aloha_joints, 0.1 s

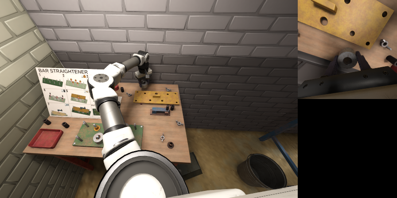R joints -26 93 102 63 82 80 119, 887 -58 55, 1 0 -100, -42 91 0, 51. Torso joints 641. Base. Camera 248 -10 629, 64 -9 -76, -13 -99 0
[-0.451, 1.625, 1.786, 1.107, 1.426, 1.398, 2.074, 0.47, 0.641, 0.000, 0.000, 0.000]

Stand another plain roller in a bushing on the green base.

[-0.556, 1.705, 1.745, 1.270, 1.390, 1.441, 2.021, 0.38, 0.641, 0.000, 0.000, 0.000]
